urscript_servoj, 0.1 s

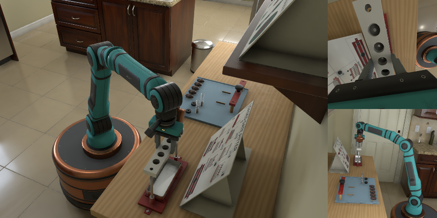R joints 16 17 68 0 95 -123, 792 -212 200, -1 1 -100, -96 -29 0, 47. Base. Camera 1278 -783 948, -52 60 -61, 75 66 1
servoj([0.2839, 0.2953, 1.1885, 0.0040, 1.6605, -2.1443])
rq_move(145)
set_base([0.000, 0.000, 0.0000])

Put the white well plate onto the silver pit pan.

servoj([0.2838, 0.2888, 1.2058, 0.0020, 1.6389, -2.1531])
rq_move(168)
set_base([0.000, 0.000, 0.0001])
